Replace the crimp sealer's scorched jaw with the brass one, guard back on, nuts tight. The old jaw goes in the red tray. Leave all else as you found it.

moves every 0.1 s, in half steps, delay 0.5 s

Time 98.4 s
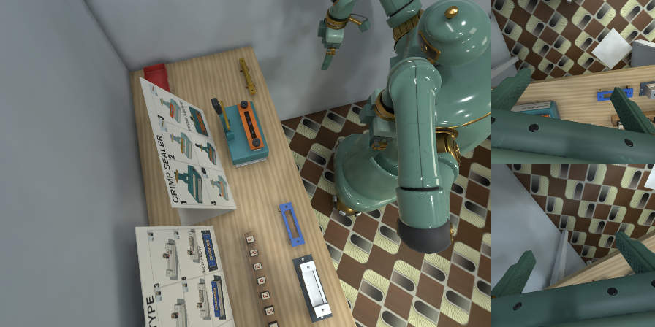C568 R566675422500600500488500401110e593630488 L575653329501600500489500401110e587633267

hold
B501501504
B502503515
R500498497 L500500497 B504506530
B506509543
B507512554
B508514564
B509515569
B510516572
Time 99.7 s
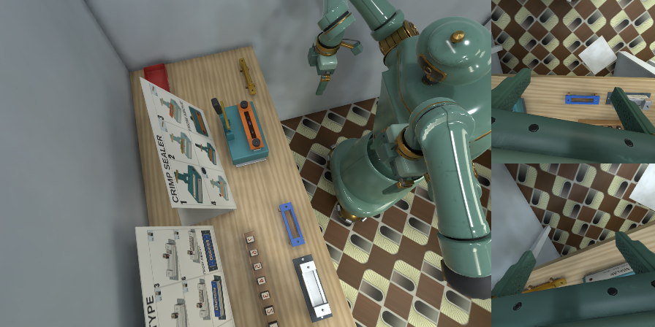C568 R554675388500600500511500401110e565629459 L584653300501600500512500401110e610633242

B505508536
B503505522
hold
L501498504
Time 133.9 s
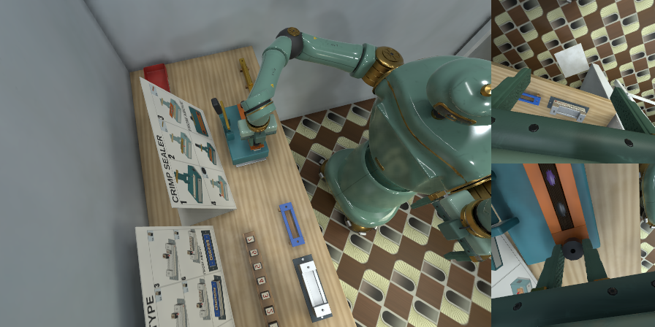C568 R505697349500600500598500520026e532655414 L603654269501600500538500408110e644633221

R501496501500392500500
R501496501501390499500
R501496501501390499500
R501496501500390500500
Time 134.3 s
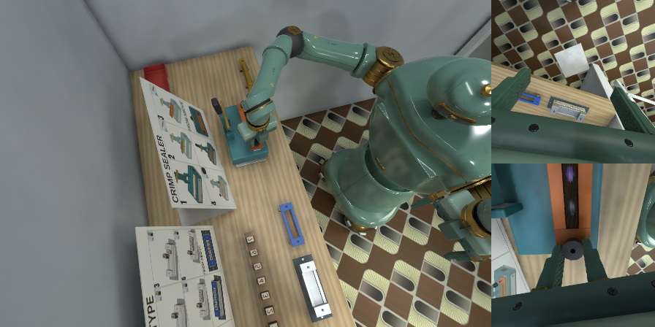C568 R505697349500600500580500560026e532653415 L603653269501600500538500408110e644633221

R501496501500392500500
R501496501501392499500
R500496500501390499500
R500494500500390500500
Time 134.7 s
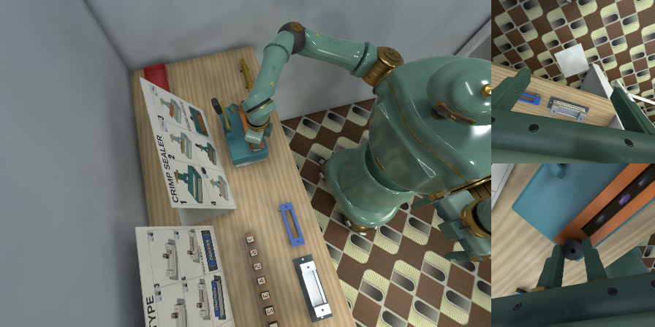C568 R505697349500600500509500600026e533650415 L603653269501600500538500408110e644633221

R500494500500390500500
R501494501500392500500
R503494500500392500500
R503494500500392500500
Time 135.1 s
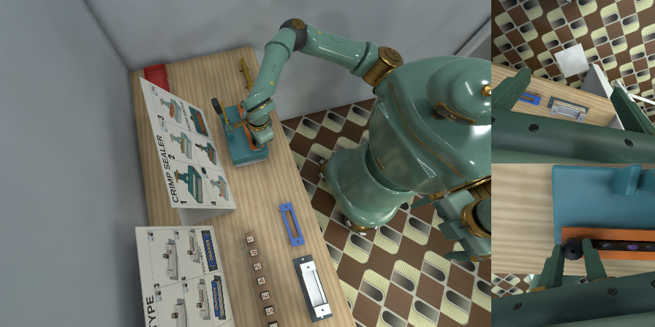C568 R505696349500600500433500574026e534647415 L603653269501600500538500408110e644633221

R503494500500392500500
R503494500501392499500
R503492500501390499500
R503492500500390500500
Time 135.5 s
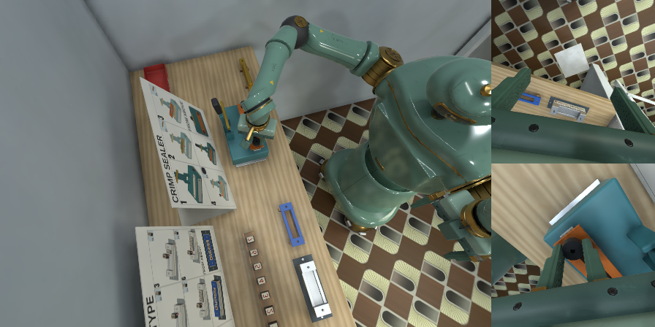C568 R505696349500600500401500511026e534645415 L603653269501600500538500408110e644633221

R503496500500416500500
R501500501501460499500
hold
hold
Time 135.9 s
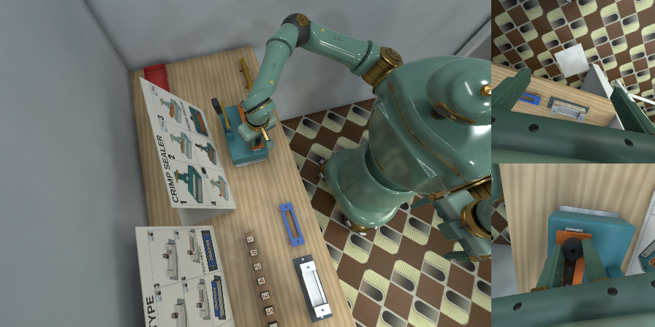C568 R505696349500600500432500427026e535642414 L603653269501600500538500408110e644633221

hold
R503482500
R501468499500506500500
R502474487499538501500
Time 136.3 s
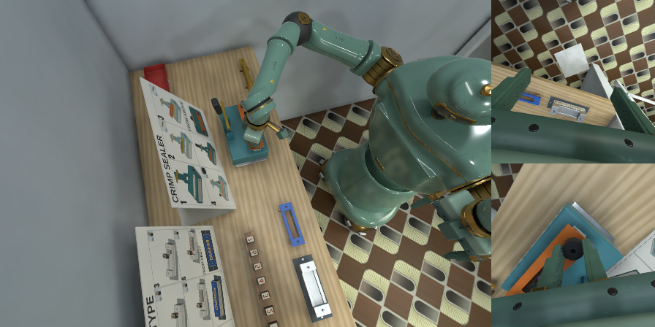C568 R505696349500600500464500407026e536641414 L603654269501600500538500408110e644633221

R501490475499572501500
R500498467500592500500
R500496465500598500500
R502498466499598501500
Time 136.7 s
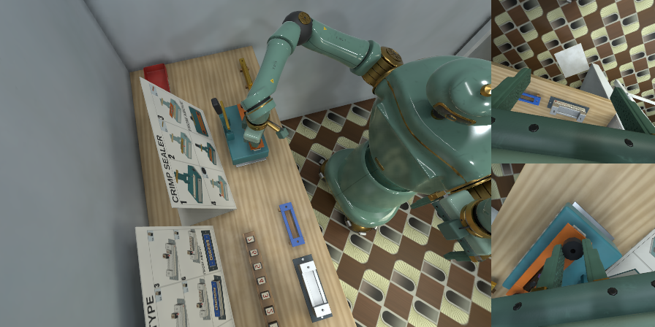C568 R505692348500600500463500407026e536639413 L603653269501600500538500408110e644633221

R502500466500600503500
R500506465500600503500
R502514463500598500500
R502532466499594501500
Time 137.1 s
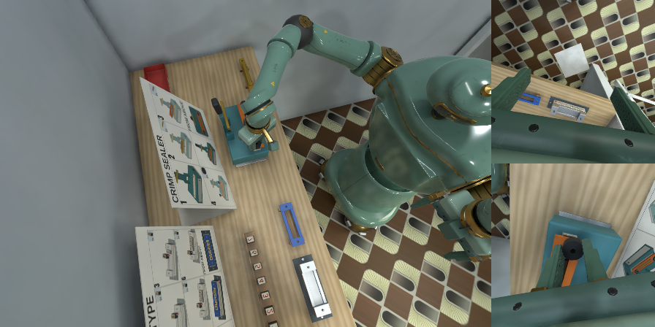C568 R505691342501600500415501448026e535640407 L603654269501600500538500408110e644633221

R501552472499584501500
R504572483499552501500
R503584494499520501500
R503574500
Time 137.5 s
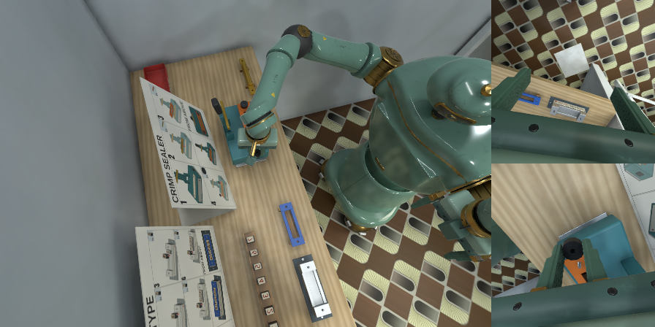C568 R505693334501600500402500521026e534643400 L603653269501600500538500408110e644633221

R501554501
R500532500500500500500
R501520501
R501508501
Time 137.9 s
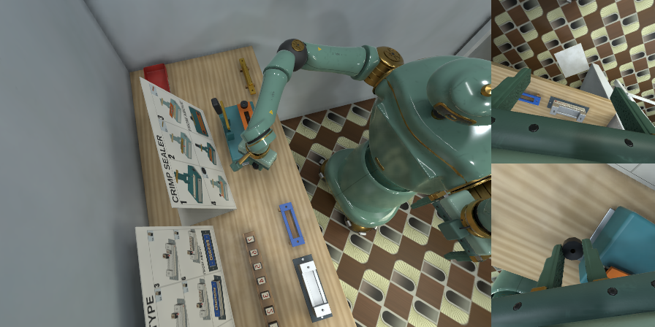C568 R505708330500600500419500558026e532652397 L603653269501600500538500408110e644633221

hold
hold
R501504501500500500514
R501504501500500500512
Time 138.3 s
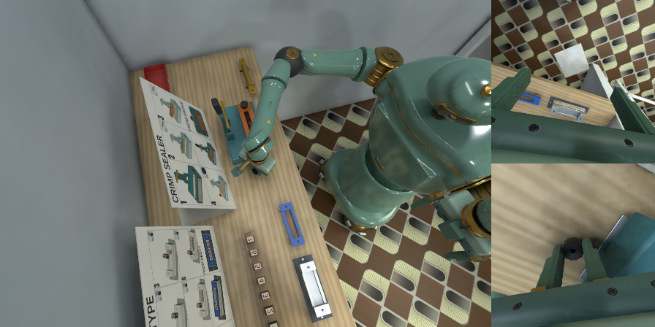C568 R505716330500600500419500558026e531657397 L603653269501600500538500408110e644633221

hold
hold
R503494500500502500500
R500480500500516500500
R500460500500534500500
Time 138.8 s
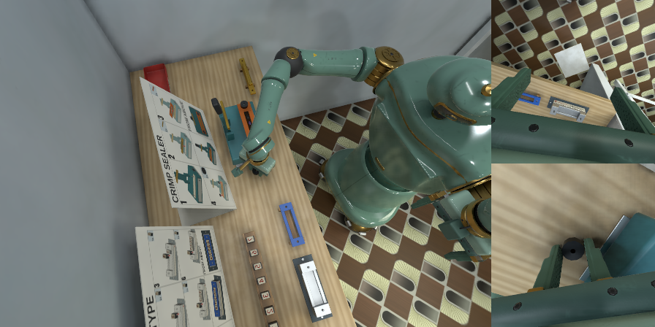C568 R505717330500600500419500559039e531657397 L603653269501600500538500408110e644633221

R501434501500558500500
R500414506501578501500
R496414517501590501500
R494424532500596500508
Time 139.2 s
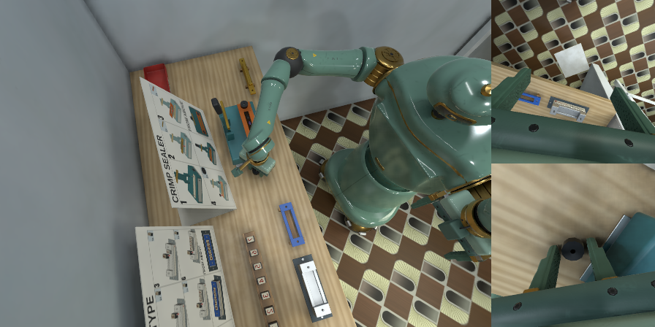C568 R505716330500600500422500563038e531657397 L603653269501600500538500408110e644633221

R490444555500596500500
R485464573500594500500
R483480588500594500500
R484490596501594499500
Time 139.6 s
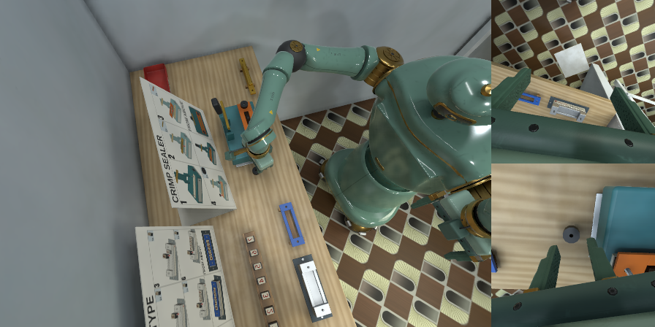C568 R505701331500600500458500591038e532651397 L603653269501600500538500408110e644633221

R482492600501594499500
R481492598501592501500
R482494600501590501500
R484494598501590499500
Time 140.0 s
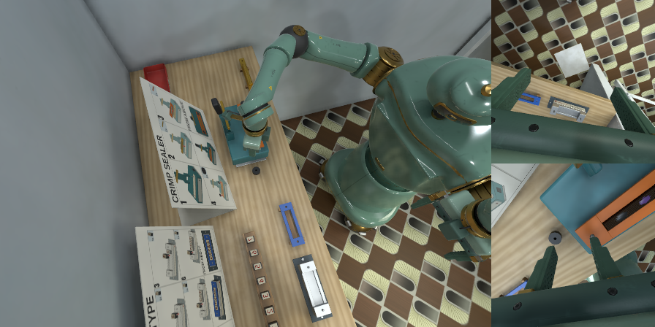C568 R502691346500600499537501593046e533647411 L603653269501600500538500408110e644633221

R483494591501586499500
R485494581501576501500
R489496559501554501500
R494496535501532499500
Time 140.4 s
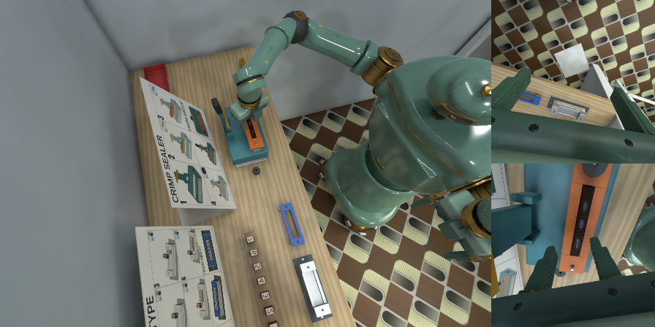C568 R499689368499600500588501547046e537649428 L603653269501600500538500408110e644633221

R496498517501514499500
hold
hold
hold
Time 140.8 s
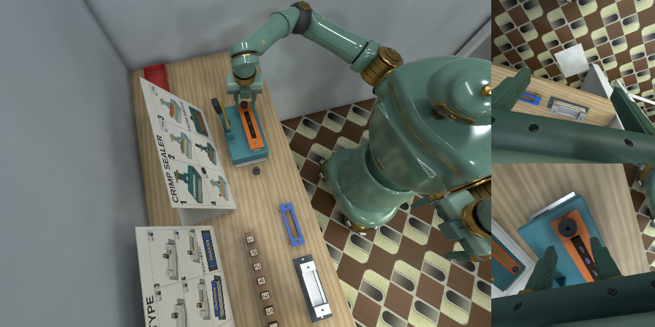C568 R496688385500600500600500493046e541651439 L603653269501600500538500408110e644633221

R501510499500500500496
R501522499
R501532501
R501534501
R503528500
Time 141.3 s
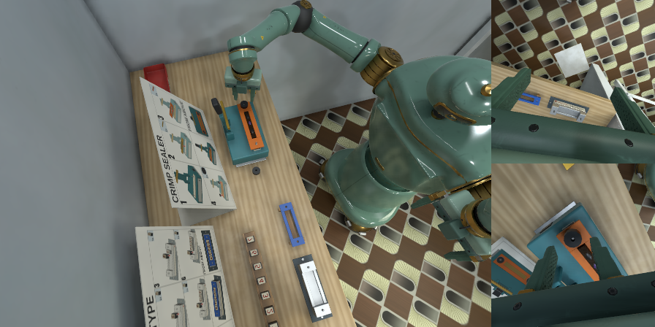C568 R495688387500600500599500486046e542651439 L603653269501600500538500408110e644633221

R500520500
R500510500
hold
hold
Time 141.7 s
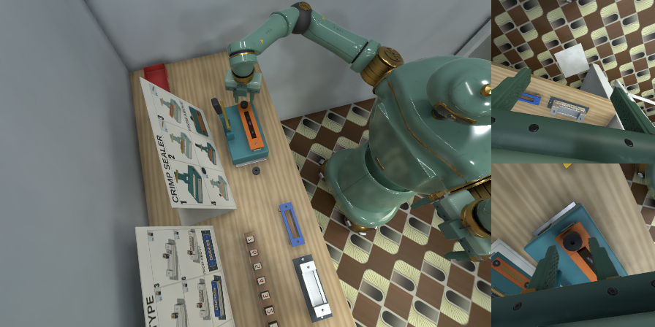C568 R495694387501600500599499486042e541655440 L603653269501600500538500408110e644633221

R503498500499500501460
R501498501500500500460
R503498500500500500474
R503498500500500500500
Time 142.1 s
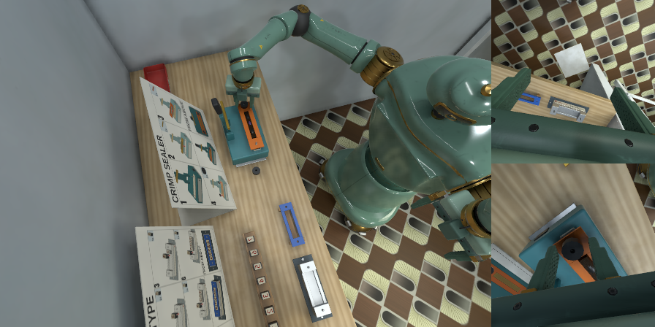C568 R495698387501600500599500486042e541656441 L603653269501600500538500408110e644633221

hold
hold
R503498500500452500500
R503498500501404499500
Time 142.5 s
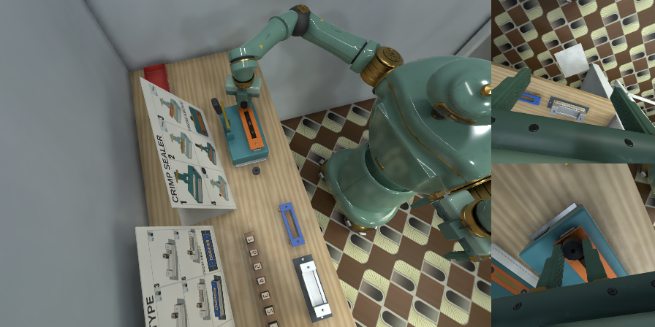C568 R495697387500600500599500486026e541656441 L603653269501600500538500408110e644633221

R503498500501388499500
R503498500501386499500
R503498500501386499500
R503498500501386499500
R503498500501388499500
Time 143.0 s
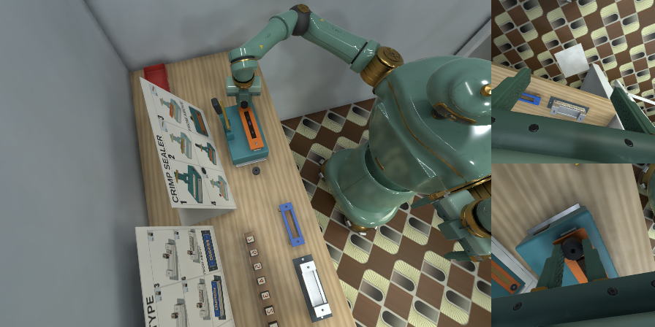C568 R495697387500600500598500521026e542655441 L603653269501600500538500408110e644633221

R503498500501388499500
R503498500503386497500
R503498500503386497500
R503498500501386499500
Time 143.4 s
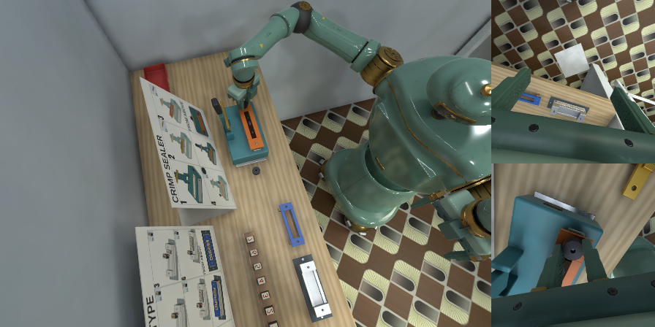C568 R495697387499600500556501583026e542653441 L603653269501600500538500408110e644633221

R503498500501386499500e503482497
R503498500501386499500
R503498500501388499500
R503498500501386499500
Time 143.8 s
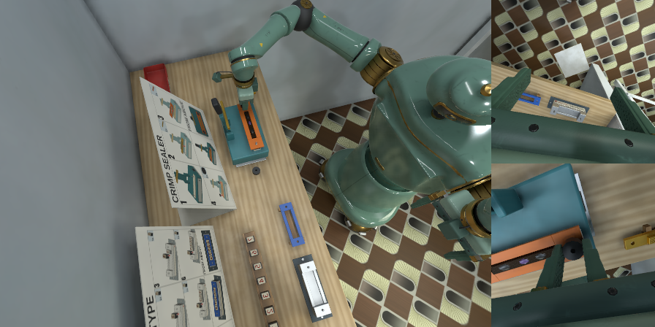C568 R495697387500600500464500593026e543651441 L603653269501600500538500408110e644633221

R503498500501386499500
R503498500501386499500
R503498500501386499500
R503498500501388499500
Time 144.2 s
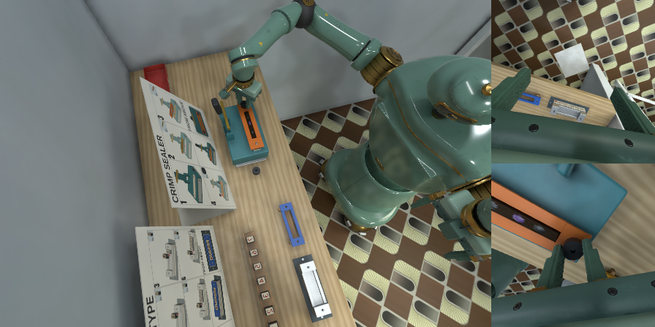C568 R495697387500600499410500543026e543648441 L603653269501600500538500408110e644633221

R503498500501388499500
R503498500501386499500
R503498500501394499500
R503498500501436499500
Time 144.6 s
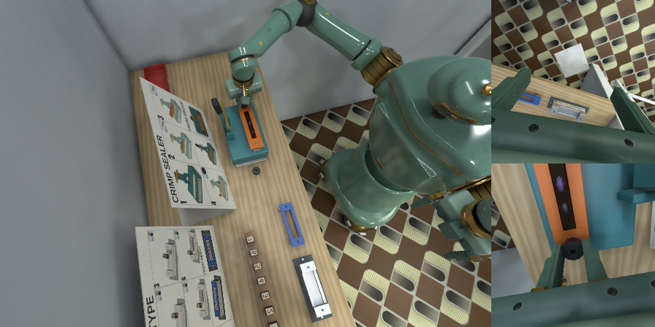C568 R495697387500600499413499450026e544646441 L603653269501600500538500408110e644633221

R503498500501478499500
hold
hold
R504498502501500499516
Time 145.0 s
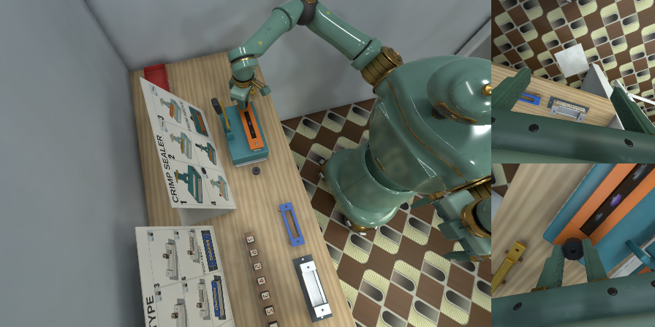C568 R495697387500600499470499404026e544645440 L603653269501600500538500408110e644633221

hold
R503498500
hold
R500500500500508500500
R501498501501548501500
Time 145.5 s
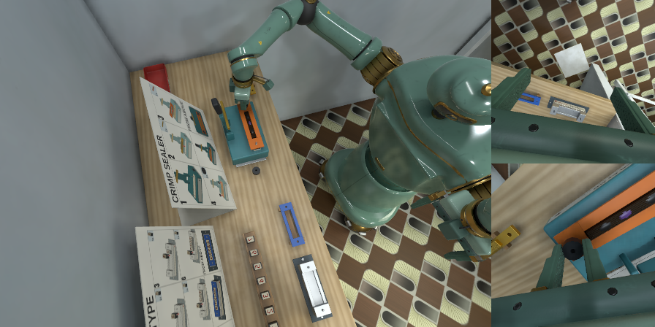C568 R495697387500600499489499401026e544645440 L603653269501600500538500408110e644633221

R501498501501590501500
R501498501500608500500e500502500
R500500500500610500500
R500498500500610503500
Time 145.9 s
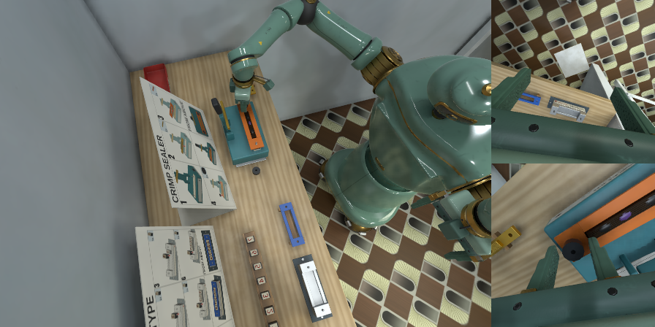C568 R495697387500600500489500401042e544645440 L603653269501600500538500408110e644633221

R500498500500610503500
R503498500499610501500
R501500501500612500500
R500500500500612500500
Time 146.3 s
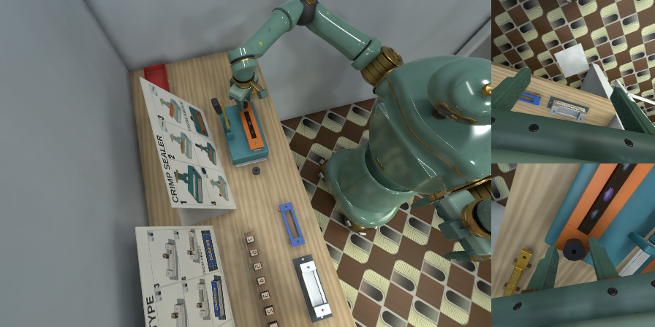C568 R495697387500600500430500429042e544645440 L603654269501600500538500408110e644633221

R500498500501612501500
R503498500500610503500
R503498500500610503500e500506503
R501500501500612500500
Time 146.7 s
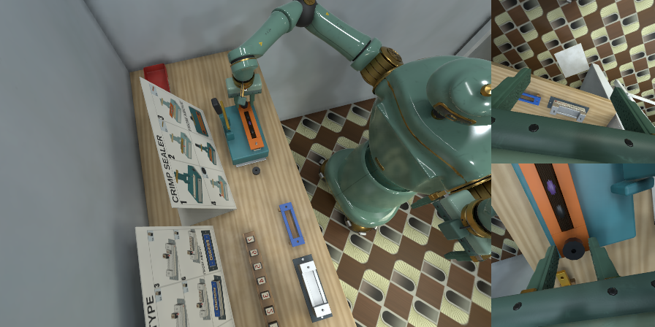C568 R495697387500600500400500504042e543648441 L603653269501600500538500408110e644633221

R500498500500612500500
R500500500501612501500
R501498501500610503500
R501498501499610501500
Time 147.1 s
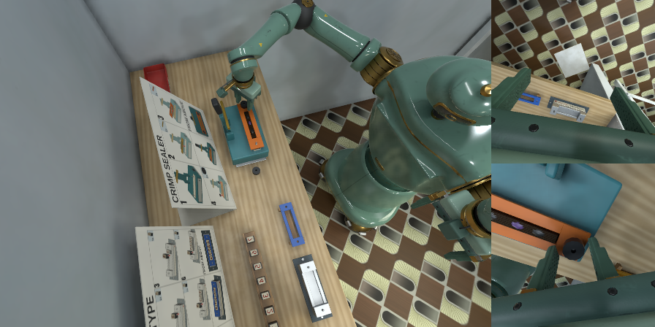C568 R495697387500600500437500578042e543650441 L603653269501600500538500408110e644633221

R503498500500612500500
R501500499500612500500e497502497
R501500499501610501500
R500498500501610501500
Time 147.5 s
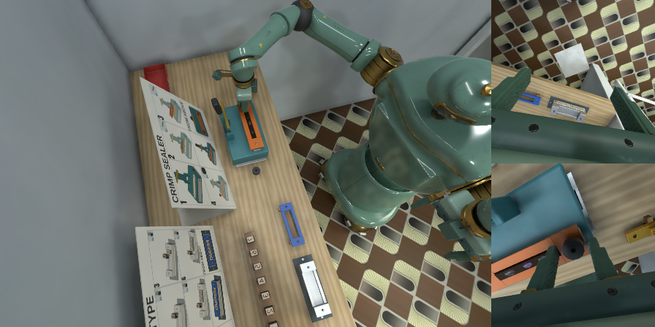C568 R495697387500600500517500599042e542652441 L603653269501600500538500408110e644633221

R500498500499612501500
R501498501499612501500
R501498501500610500500
R503500500500612500500
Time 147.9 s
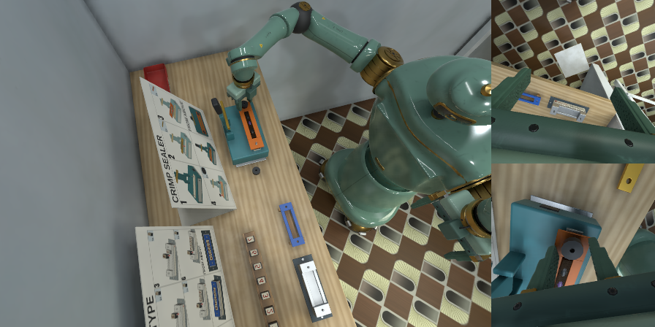C568 R495697387500600500585500553042e542653441 L603654269501600500538500408110e644633221

R501500499500602500500
R500498500500564500500
hold
hold
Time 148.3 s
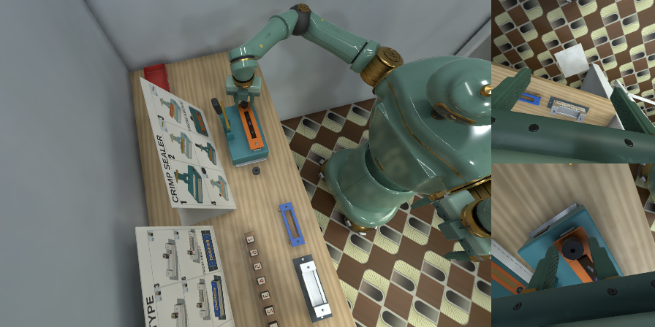C568 R495697387500600500596500471042e541656441 L603653269501600500538500408110e644633221

hold
R503500500500500500460
R503500500500500500460
R501498501500500500460
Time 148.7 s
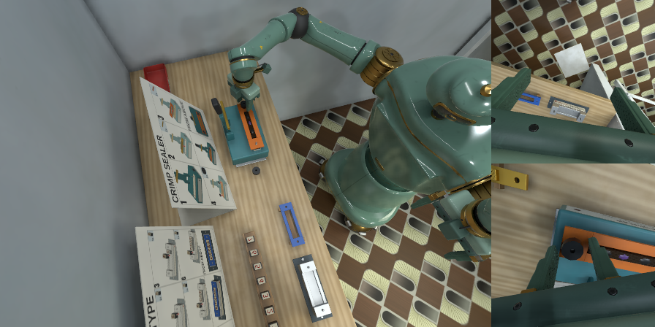C568 R495697387500600500563500422042e541658440 L603653269501600500538500408110e644633221

R503498500500500500490
R503498500500474500490
R503498500500430500490
R503498500500400500500
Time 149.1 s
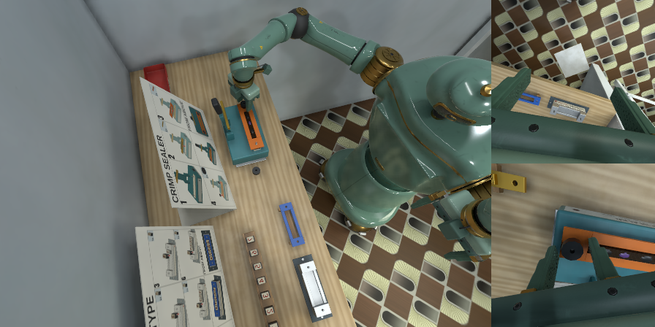C568 R495697387500600500562500422026e541658441 L603653269501600500538500408110e644633221

R503498500500388500500
R503498500501388499500
R503498500501388499500
R503498500501388499500
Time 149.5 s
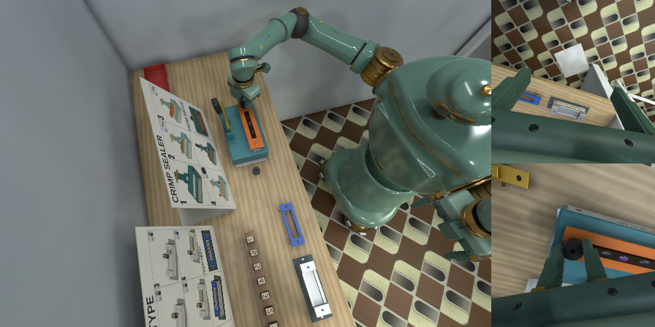C568 R495697387500600500579500439026e541658441 L603653269501600500538500408110e644633221

R503498500501386499500
R503498500501388499500
R503498500501388499500
R503498500501388499500
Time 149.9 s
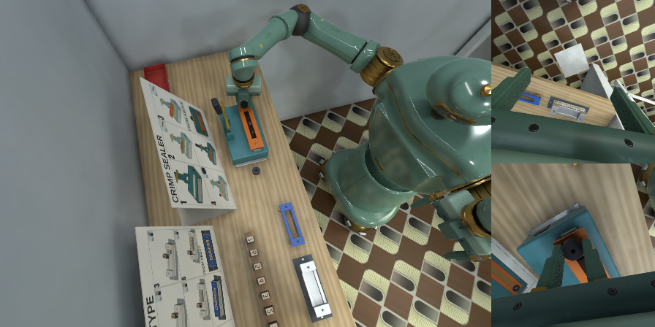C568 R495697387500600500598500518026e542655441 L603653269501600500538500408110e644633221

R503498500501388499500
R503498500501390499500e500482494
R503500500503388497500
R503500500503388497500
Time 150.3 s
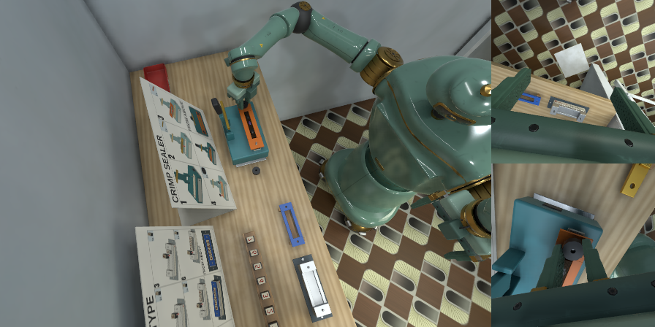C568 R495697387499600500551501586026e542653441 L603653269501600500538500408110e644633221

R503500500501388499500
R503500500501390499500
R503500500501388499500
R503500500501388499500
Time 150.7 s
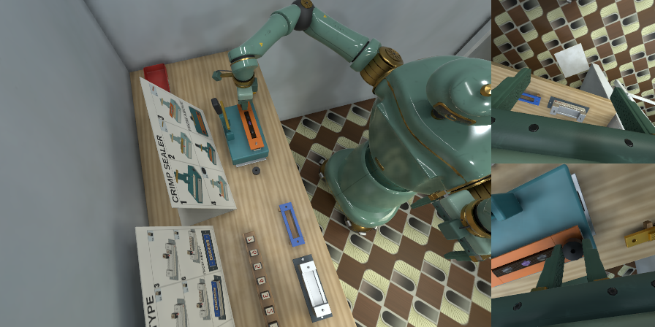C568 R495697387500600499469501595026e543650441 L603653269501600500538500408110e644633221

R503500500501390499500
R503500500501388499500
R503500500501388499500
R503500500501388499500
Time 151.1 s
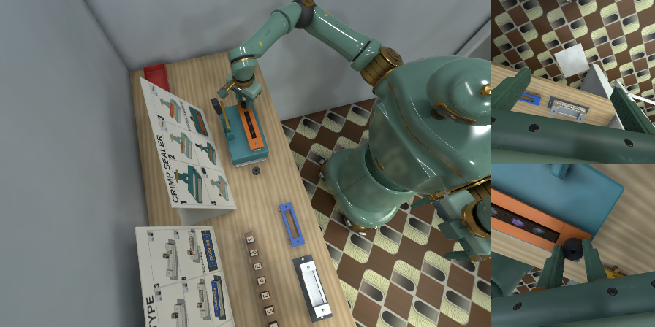C568 R495697387500600500413500550026e543649441 L603653269501600500538500408110e644633221

R503500500501388499500
R503500500501388499500
R503500500501388499500e502484493
R503500500501414499500
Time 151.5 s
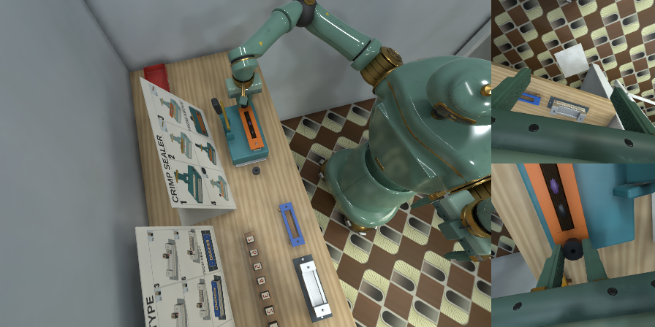C568 R495697387499600499405499468026e544647441 L603653269501600500538500408110e644633221

R503500500501460499500
R503500500501490499500
hold
hold
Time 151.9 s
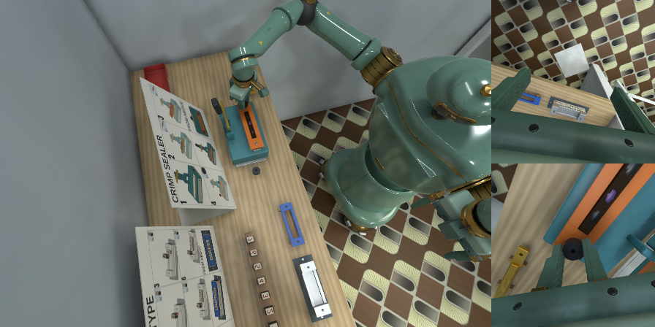C568 R495697387499600499471499404026e544644440 L603653269501600500538500408110e644633221

R503500500501502499516
hold
hold
hold
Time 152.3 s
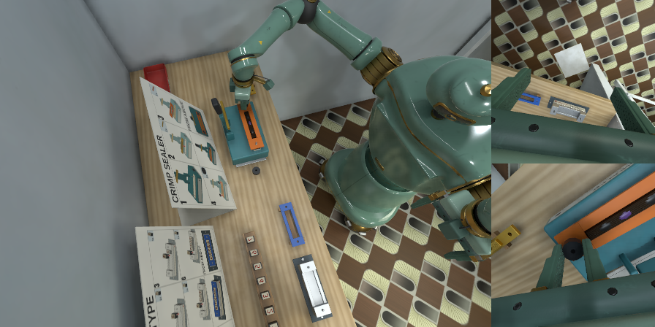C568 R495697387499600499490499401026e545644440 L603653269501600500538500408110e644633221

R501498501500526500500
R501498501500570500500
R501500501501602501500
R500500500501610501500
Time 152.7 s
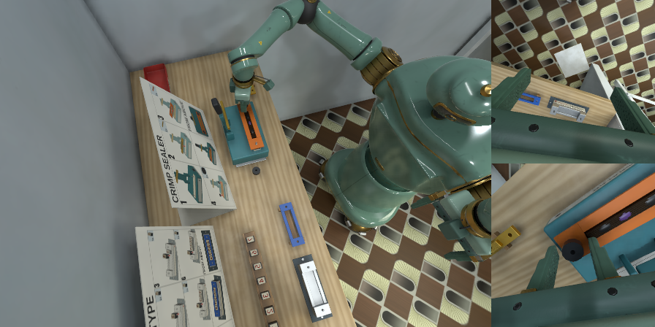C568 R495697387500600500489500401042e544644440 L603653269501600500538500408110e644633221

R500498500500610500500
R500498500499612501500
R501500501500612503500
R503498500501610501500
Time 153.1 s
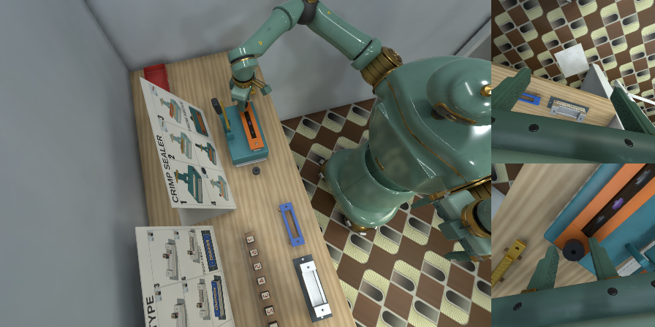C568 R495697387500600500456500410042e544644440 L603653269501600500538500408110e644633221

R501498499500612500500
R500498500499612501500
R501500501500610503500e500504503
R501500501501610501500
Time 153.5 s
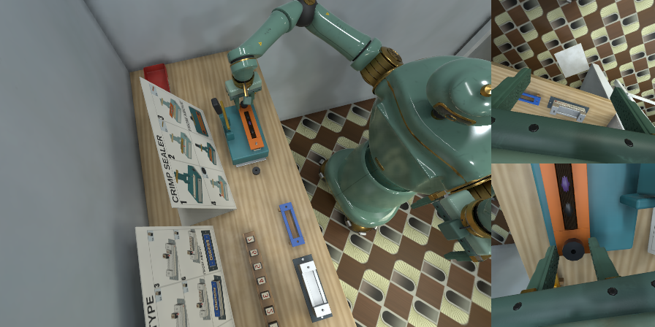C568 R495697387500600500401500484042e544647440 L603653269501600500538500408110e644633221

R500498500500612500500
R500498500499612501500
R501500501501610501500
R503498500501610501500
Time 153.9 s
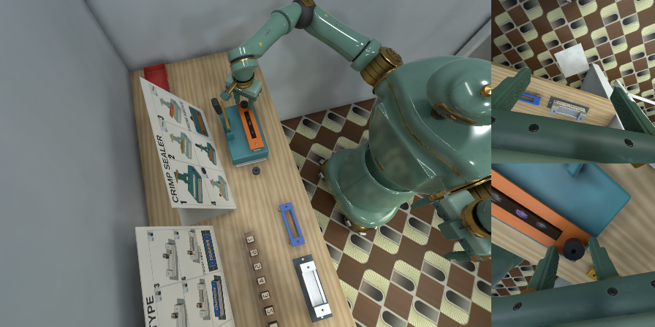C568 R495697387500600500416500554042e543649441 L603653269501600500538500408110e644633221

R501498499500612500500
R500498500499612501500
R501500501501612501500
R501500501501610501500
